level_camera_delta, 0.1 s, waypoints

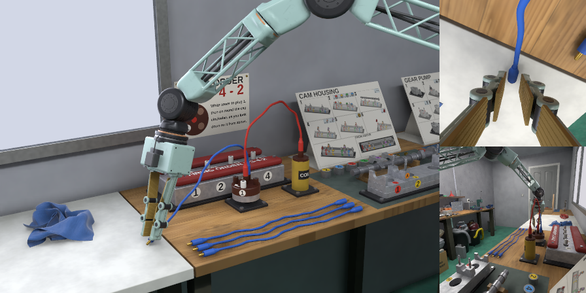R -198 614 1263, -23 94 -24, 72 0 -70, 24. Camera 653, -1 29 96, 100 3 0

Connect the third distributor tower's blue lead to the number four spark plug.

R500503501500500500501
